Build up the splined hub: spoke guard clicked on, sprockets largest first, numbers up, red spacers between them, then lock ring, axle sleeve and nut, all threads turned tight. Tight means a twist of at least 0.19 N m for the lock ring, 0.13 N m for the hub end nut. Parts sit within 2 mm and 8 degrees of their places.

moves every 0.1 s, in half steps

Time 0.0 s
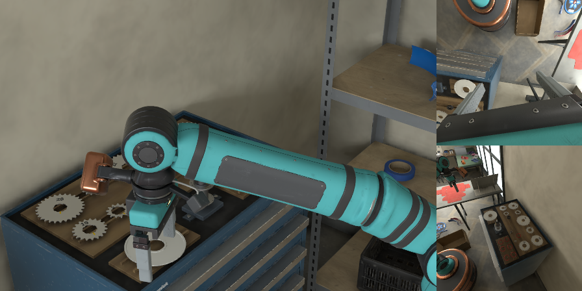C532 R474708490500600500474500403110

R502498501
E510508
E534528
E567557
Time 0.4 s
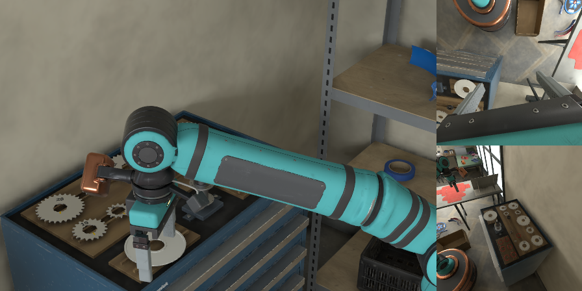C532 R474708490500600500474500403110

E600584
E623603
E631610
E622602
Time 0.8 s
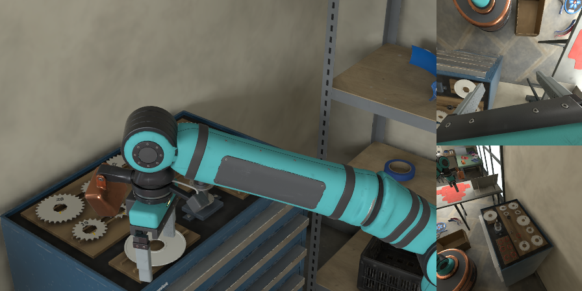C532 R474708490500600500474500403110

E598582
E562552
hold
hold
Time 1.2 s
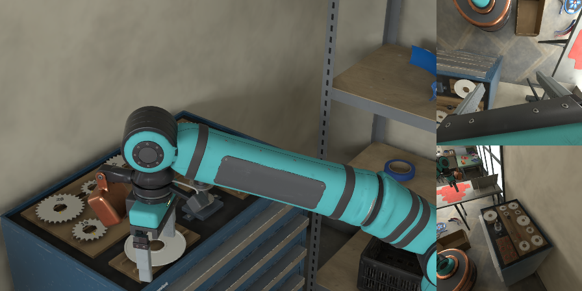C532 R474708490500600500474500403110

hold
hold
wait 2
R503502510500502500460
R502510524500504500460
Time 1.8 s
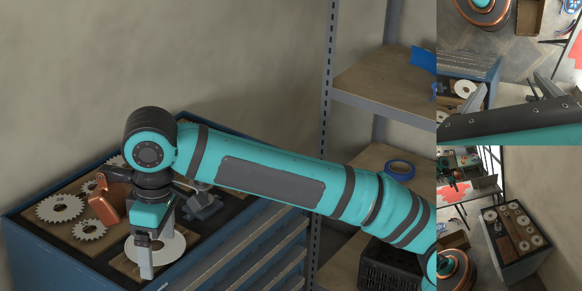C532 R474708491500600500474500403100

R501524549500508500460
R500536575500512500480
R498550601500514500500
R499560618501514502500
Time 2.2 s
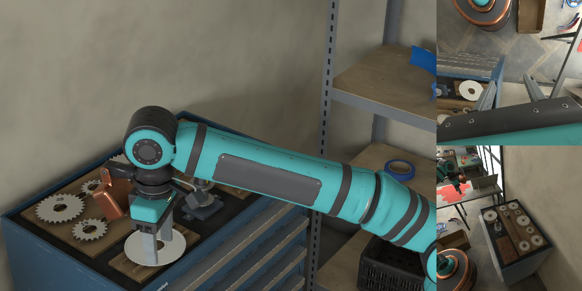C532 R473715503500600500467500405058

R498566627501514502500
R499566630501514502500
R498568631502514499500
R496570631502514499500
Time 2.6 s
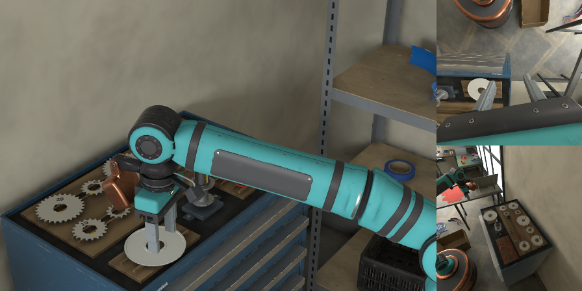C532 R472726525500600499460499408058

R496570630502516499500
R497570631503516501500
R498570630503514501500
R496574630503514501500
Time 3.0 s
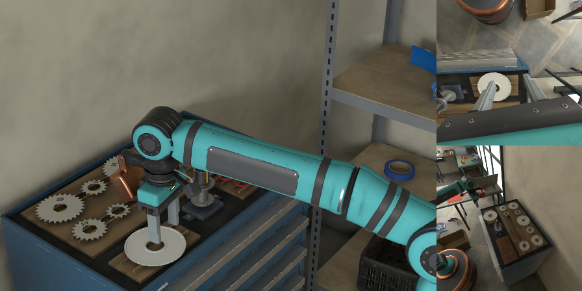C532 R472738546500600499452500412058

R495574627500514500500
R497576625500514500500
R497576620503514501500
R498574614503514501500
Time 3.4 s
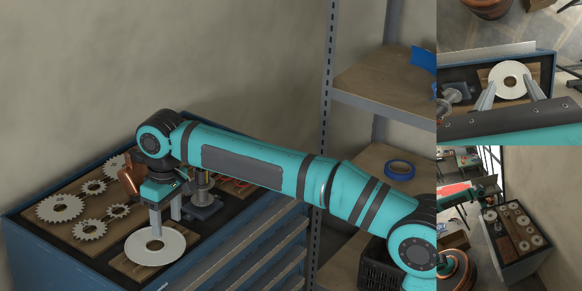C532 R471751567500600499445499416058

R498566596503514501500
R498560576502514499500
R500546549502512499500
R501534524503510500500
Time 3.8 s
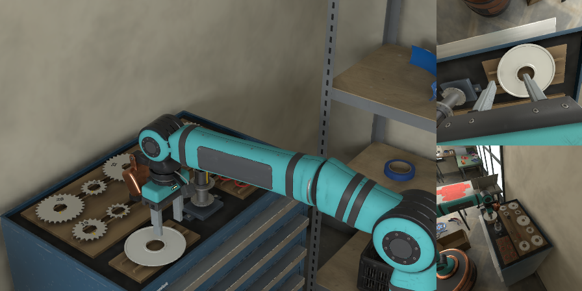C532 R470761579500600499439500421058

R500518510501506502500
hold
hold
hold
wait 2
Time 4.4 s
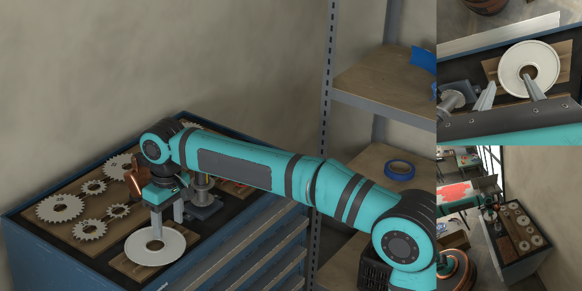C532 R470763580500600500437500422058

hold
R502496496
R503496495
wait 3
R502496499
hold
R502498499
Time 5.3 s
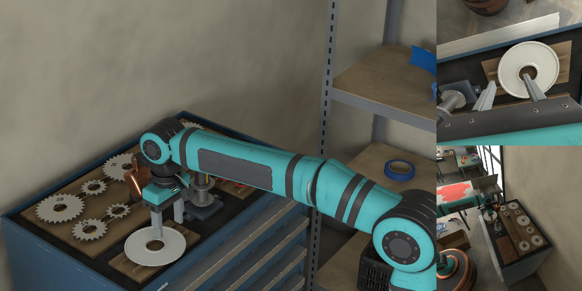C532 R470762580500600500437500422058

R502508499
R500518500
R500528500
R500530500
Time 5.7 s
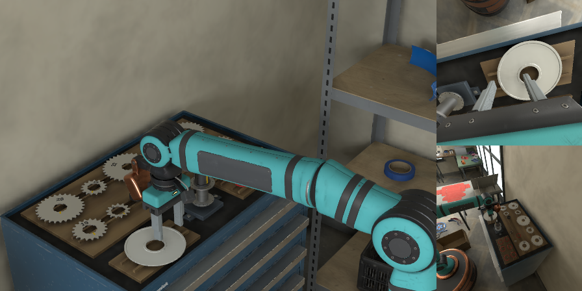C532 R470765580500600500437500422058

R500526500
R502518499
hold
R502502499
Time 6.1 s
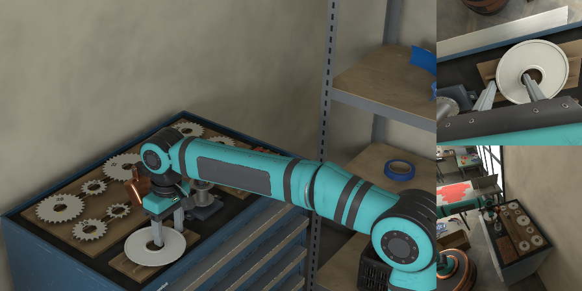C532 R470769580500600500437500422058

hold
R502498499500500500460
R502498499500500500460
R502498499500500500460
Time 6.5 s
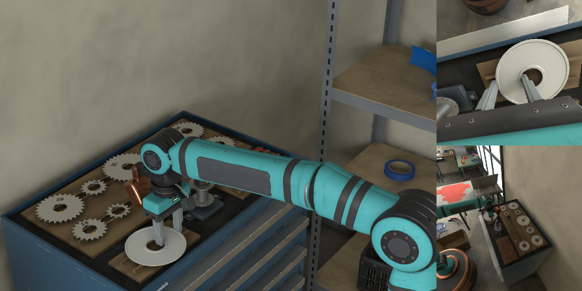C532 R470769580500600500437500422050

R502498499500500500490
R500496497500500500490
R500486497500500500490
R502472499
R505446503
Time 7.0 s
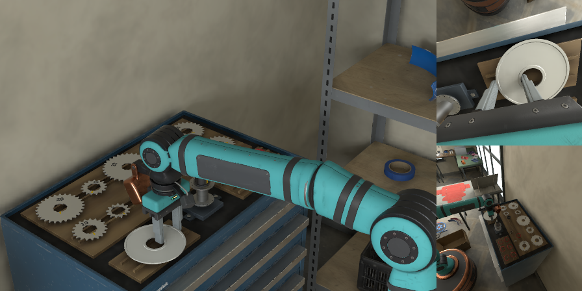C532 R470767580500600500437500422049

R510422510
R520398525
R530386540
R541384557
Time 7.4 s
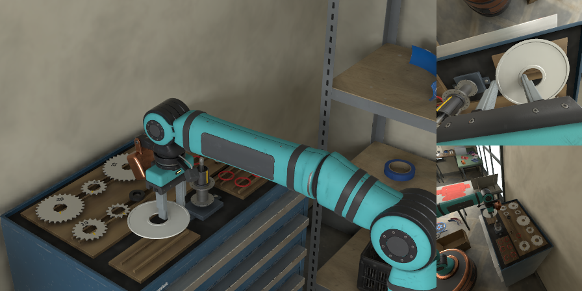C532 R473751585500600500437499422049

R550392572
R558402585
R562414594
R569430601
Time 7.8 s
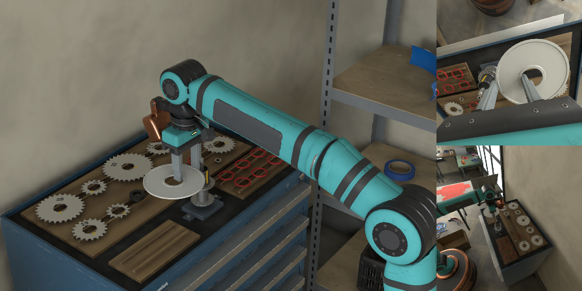C532 R481737597499600499437499422049

R571444605
R570464603
R564486595
R552512574
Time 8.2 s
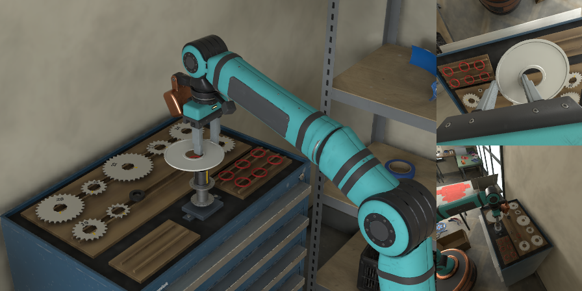C532 R492730614499600499437499422049

R539534551
R520550525
R508556507
R500548497
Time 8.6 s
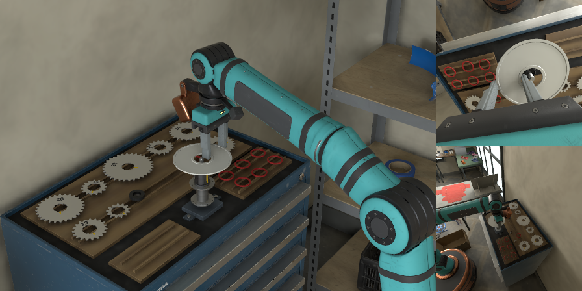C532 R496737621500600499437499422049

R498534494
R499518496
hold
hold
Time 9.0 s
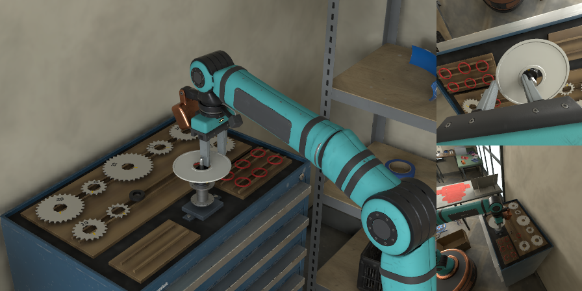C532 R496742621500600500437500422049

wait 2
R500498497
R500498500
hold
R502498499500500500510
R502498499500500500505
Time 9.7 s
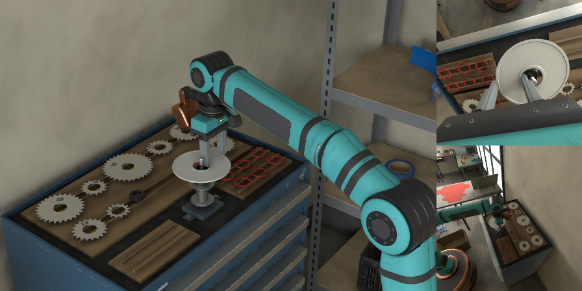C532 R496742621500600500437500422057

hold
hold
hold
R502496496
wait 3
R500498497500500500460
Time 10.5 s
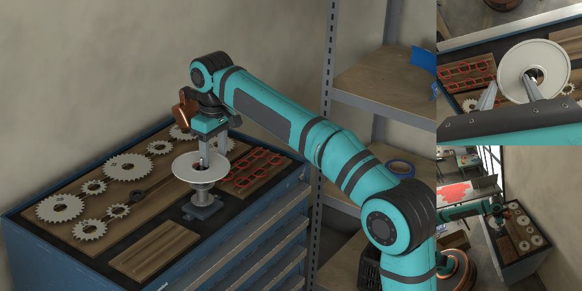C532 R496742621500600500437500422054

R500498497500500500460
R502498499500500500460
R503496497501500502490
R503494497501500502490
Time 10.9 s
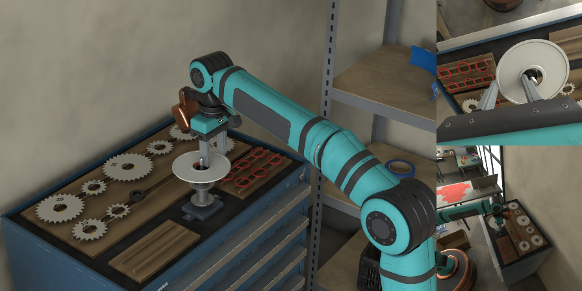C532 R496742621500600500437500422049

R502486496500500500490
R500472497
R500448497
R499426496
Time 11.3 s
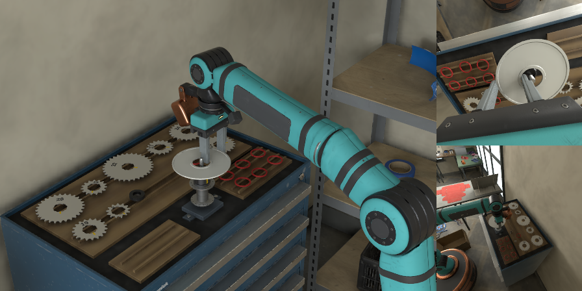C532 R496739621500600500437500422049

R496418485
R489424473
R475450453
R463480435
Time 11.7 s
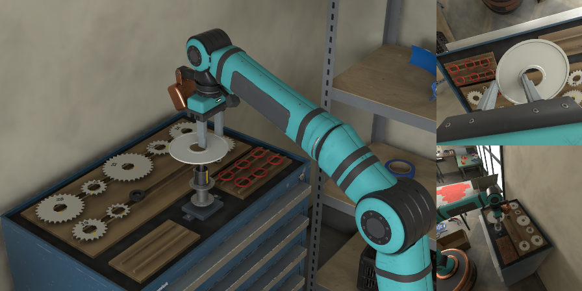C532 R494727618500600500437500422049

R452516415
R446546405
R445570403
R448586406
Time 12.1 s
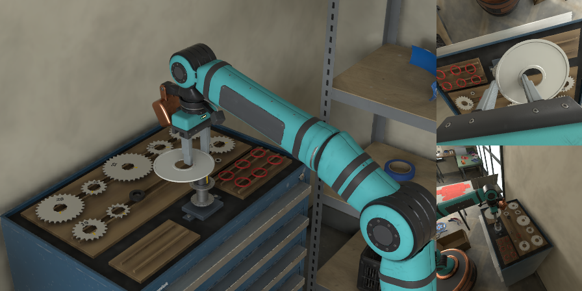C532 R485733604501600500437500422049

R452598415
R457606421
R465610434
R472610446501498502500
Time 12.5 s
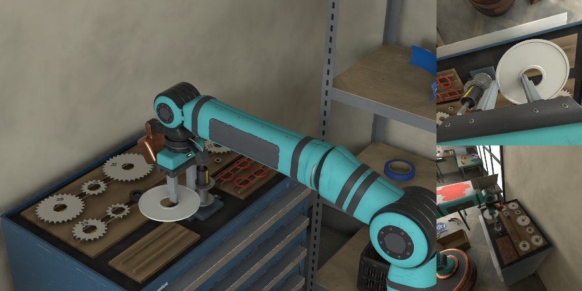C532 R478748592501600500437500422049

R481598464
R490582478
R497558490
R501540494
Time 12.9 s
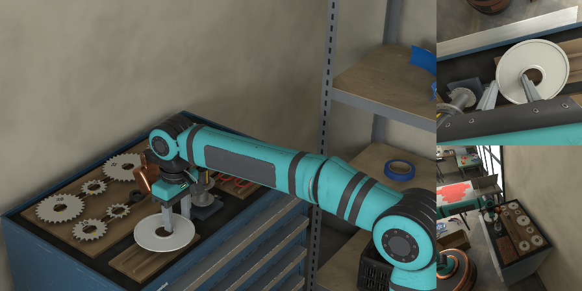C532 R475765586500600500438500422049

R500524497
R502516496
R502510499
R502506499
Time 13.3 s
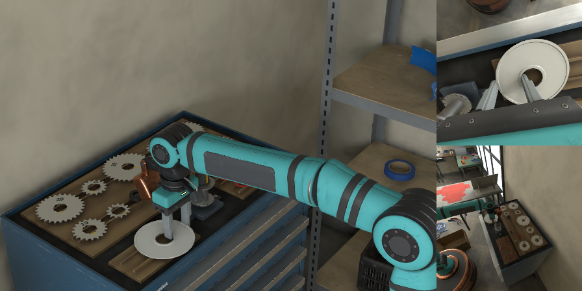C532 R475769586500600500438500422049

hold
R502502499500500500510
hold
hold
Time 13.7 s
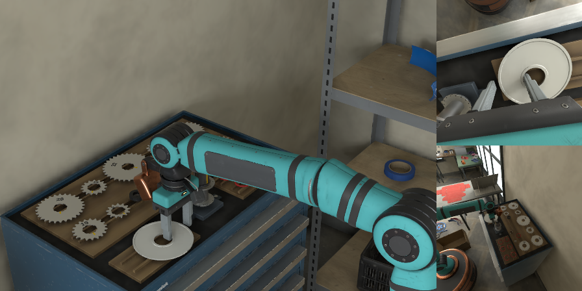C532 R475769586500600499438499422059

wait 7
R502506499
R502508499
R502512499
R502516499502502499500
R503516498503506498500
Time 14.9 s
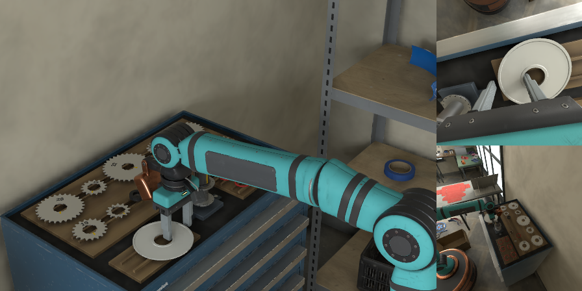C532 R475769586499600499437498422059

R505516496503512498500
R506512495503520497500
R506510495502526499500
R507510493500526497500
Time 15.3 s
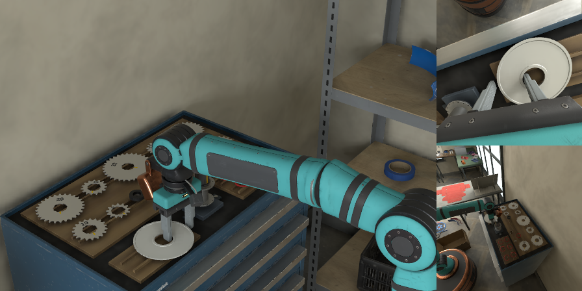C532 R475770586499600499429498429059

R506508494503524497500
R506504494503518497500
R504500496
R502496491
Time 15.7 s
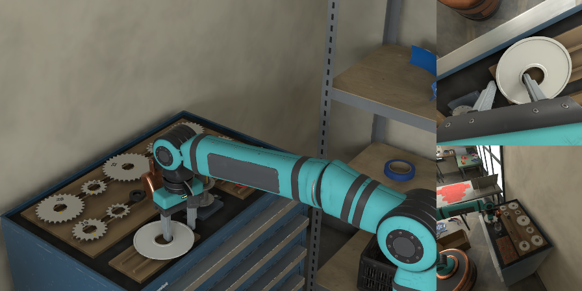C532 R476770585499600499423499436059

R500492487
R500492487
R500492490
hold
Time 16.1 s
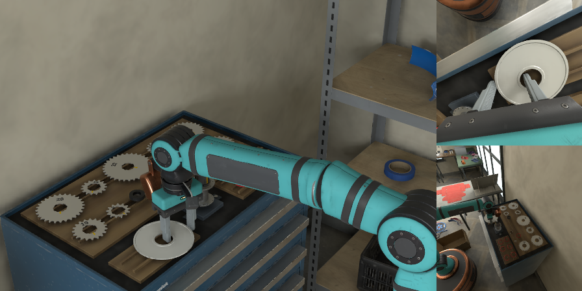C532 R476769583500600500423500436059

hold
hold
R503498500
R504498501
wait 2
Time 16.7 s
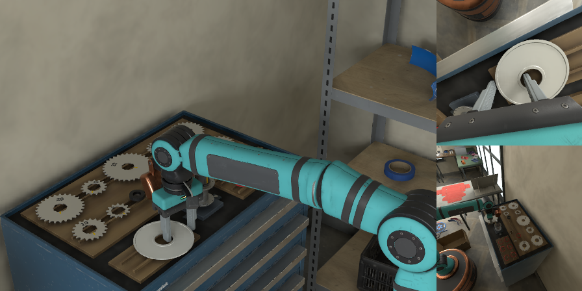C532 R476769584500600500423500436059

R501498498500500500460
R501498498500500500460
R501498498500500500460
R501498498500500500490
R501496498500500500490
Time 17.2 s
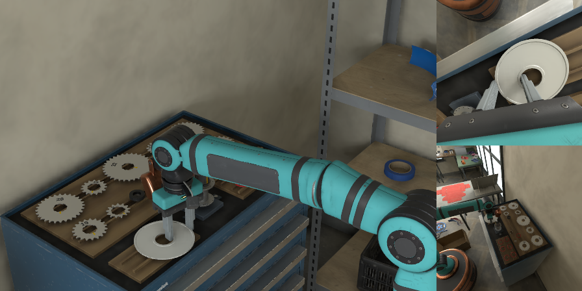C532 R476769584500600500423500436048

R501486498500500500490
R503470500
R506442502
R510416510
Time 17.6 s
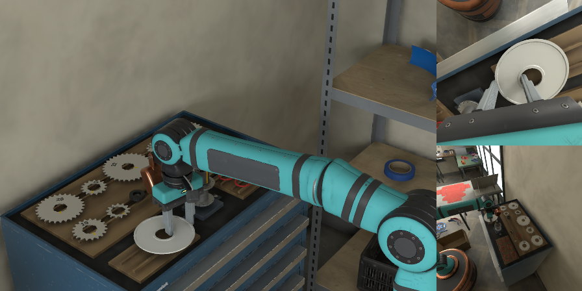C532 R476764584500600500423500436048

R520392527
R530380545
R543382564
R552390579
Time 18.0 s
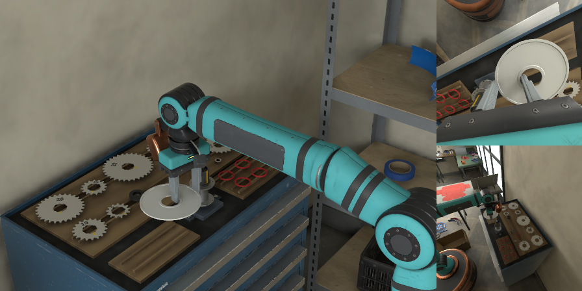C532 R481745592500600500423500436048

R560406594
R565420603
R568440606
R567462602
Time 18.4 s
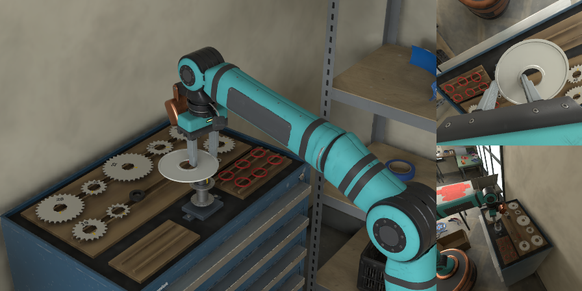C532 R491733609499600500423499436048

R555490584
R542514563
R525538536
R511550515
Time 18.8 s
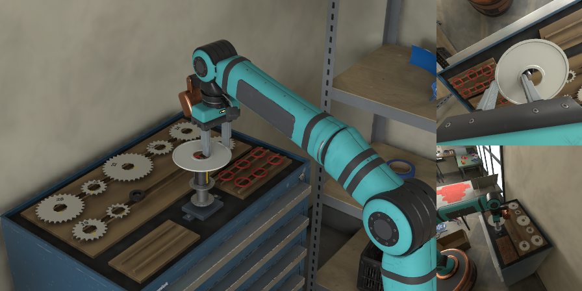C532 R498736620500600500423500436048

R503546500
R498536496
R499520494
hold
